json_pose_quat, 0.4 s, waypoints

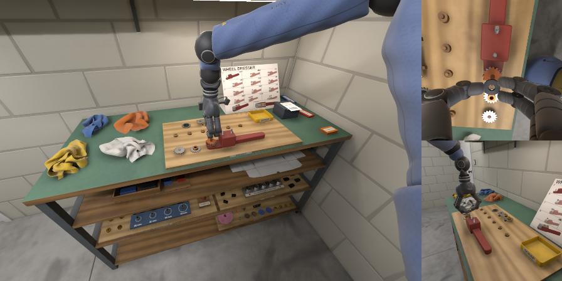R 751 -86 94, 1 0 -100, -99 -16 -1, 23, tips 0 -25 158, 15 20 160, -15 22 160. Camera 142 -15 511, 79 -9 -60, -12 -99 0
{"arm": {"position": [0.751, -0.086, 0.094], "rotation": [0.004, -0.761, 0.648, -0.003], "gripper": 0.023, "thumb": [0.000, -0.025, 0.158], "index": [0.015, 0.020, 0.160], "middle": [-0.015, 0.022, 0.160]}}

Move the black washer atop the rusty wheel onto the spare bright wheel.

{"arm": {"position": [0.741, -0.026, 0.095], "rotation": [0.001, -0.762, 0.648, -0.004], "gripper": 0.008, "thumb": [0.000, -0.020, 0.156], "index": [0.015, 0.018, 0.159], "middle": [-0.015, 0.017, 0.158]}}
